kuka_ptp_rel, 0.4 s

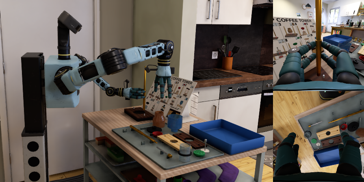R joints 123 40 -109 80 114 -97 -53, 524 -231 1142, 0 0 -100, 0 100 0, 112, tips 19 -66 131, 19 66 131, -19 66 131, -19 -66 131. L joints 85 85 -124 110 -89 -37 -104, 547 335 994, 94 -34 0, -34 -94 0, 10, tips 19 13 130, 19 -13 131, -19 -13 130, -19 13 130. Torso joints 711. Base. Camera 126 -1712 1509, 17 96 -23, 98 -17 3

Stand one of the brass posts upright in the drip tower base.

L: PTP_REL {A1 -2.05, A2 -3.10, A3 -0.26, A4 0.86, A5 4.91, A6 -2.89, A7 -5.42}
L: GRIP(0.0)
